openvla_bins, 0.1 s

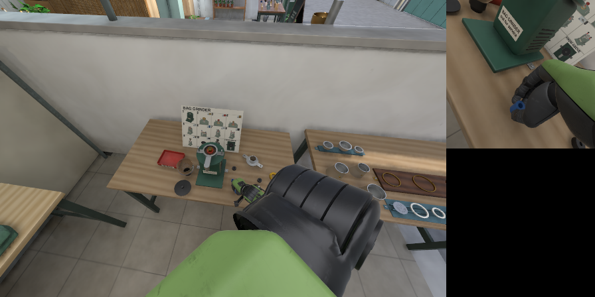R 79 251 880, -1 59 80, -39 -74 54, 8, tips 15 34 124, 24 57 125, 6 57 125, -10 43 56. Base. Head -40 53. Camera 893, 0 -60 -80

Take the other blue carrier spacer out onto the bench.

128 131 131 128 127 127 0 128 127 129 128 128 128 128 128 128 128 128 128 128 128 128 128 128
